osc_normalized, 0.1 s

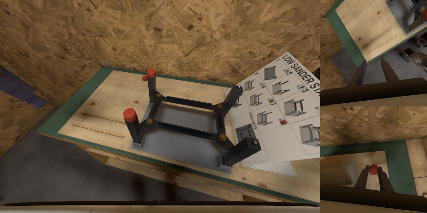R 578 -650 75, 33 -18 -93, -48 -88 0, 31. L 368 339 286, 22 8 -97, -60 -77 -20, 50. Base. Head 0 50. Camera 147 0 506, 64 0 -77, 0 -100 0

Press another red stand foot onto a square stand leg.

[0.001, 0.003, 0.104, 0.000, 0.007, 0.021, 1.00, 0.000, 0.000, 0.000, 0.000, 0.000, 0.000, 0.21, 0.000, 0.000, 0.000, 0.000, 0.000]
